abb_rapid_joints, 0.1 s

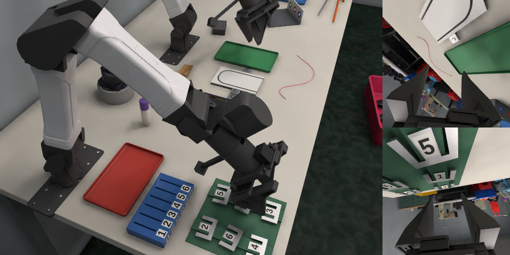R joints 15 11 123 -1 99 8, 489 -205 44, 75 3 -66, -5 100 0, 64. L joints -9 -30 138 37 82 34, 310 294 97, 58 -4 -81, -53 74 -41, 75. Camera 519 -629 639, -29 65 -70, 91 41 0
T_ROB_R: MoveAbsJ [15.3,10.7,122.6,-1.1,99.4,8.4], vmax, fine, tool0;
T_ROB_R: g_MoveTo 64.0;
T_ROB_L: MoveAbsJ [-9.4,-30.3,138.3,37.2,82.5,34.3], vmax, fine, tool0;
T_ROB_L: g_MoveTo 75.0;

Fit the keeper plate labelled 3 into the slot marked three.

T_ROB_R: MoveAbsJ [14.5,14.2,120.8,-0.7,98.5,8.4], vmax, fine, tool0;
